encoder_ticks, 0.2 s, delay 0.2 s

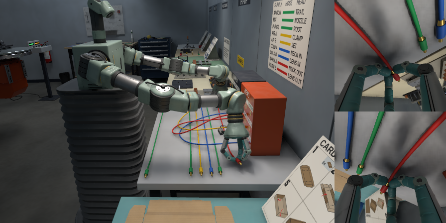R joints 71 29 -69 45 82 -109 45, 649 -424 22, 4 -40 -92, 100 7 1, 4, tips 0 -14 132, 5 3 130, -5 8 130. L joints 71 15 -66 42 81 -117 55, 665 291 22, 4 40 -92, -99 12 1, 6, tips 0 15 132, 6 -4 130, -6 -8 131. Torso joints 394. Camera 464 -1283 553, -8 93 -35, 100 7 -5
2856,2375,1268,2558,2978,806,2565,4,0,-14,132,5,3,130,-5,8,130,2857,2219,1293,2529,2971,714,2678,6,0,15,132,6,-4,130,-6,-8,131,394

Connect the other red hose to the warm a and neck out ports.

2863,2370,1259,2569,2974,774,2592,0,0,0,123,-8,-5,119,7,-3,119,2865,2211,1288,2533,2972,681,2701,0,0,3,126,-4,3,122,4,2,122,394
